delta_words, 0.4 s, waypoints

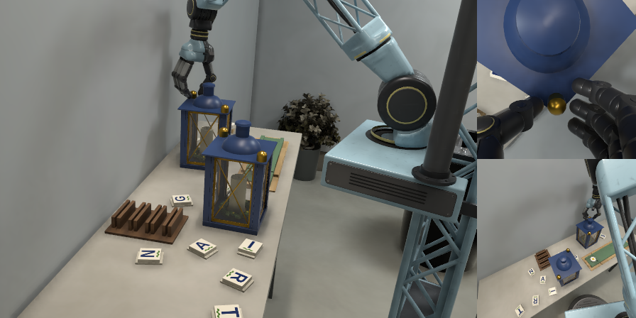R -129 415 1610, -7 100 -4, -88 -7 -48, 34, tips 0 -30 176, 30 28 178, 0 28 178, -30 28 178. Camera 651, 3 38 92, 100 -7 0

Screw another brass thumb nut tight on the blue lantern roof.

R down 3 ccw 1 open 1t500499500i500500500m500501500r500500500
